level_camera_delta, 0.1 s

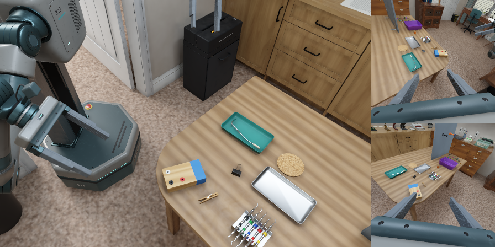R -222 587 370, 76 62 -17, -20 -3 -98, 104. L 81 560 907, -1 66 -75, -91 -31 -26, 88. Camera 891, 1 78 62, 100 -1 0

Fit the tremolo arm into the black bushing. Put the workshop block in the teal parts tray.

R508504503502508500500 L504507494500499499460
